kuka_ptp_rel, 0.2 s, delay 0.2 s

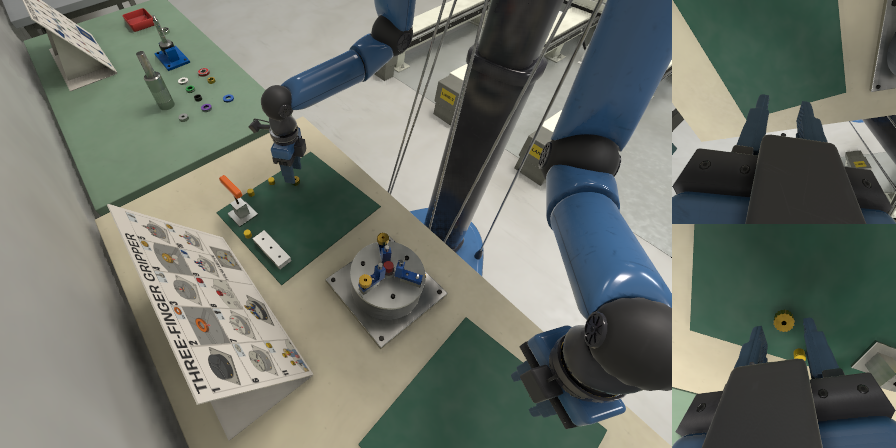R joints 11 -9 95 0 -87 -133, 370 -275 54, 0 0 -100, 85 52 0, 44. L joints 27 19 93 0 -111 -56, 489 426 223, 0 0 -100, -48 -88 0, 35. Torso joints 834. Base. Camera 730 321 763, -37 -44 -82, -72 69 -5

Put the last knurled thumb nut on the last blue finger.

R: PTP_REL {A1 0.12, A2 0.26, A3 -3.25, A4 0.49, A5 3.08, A6 -0.18}
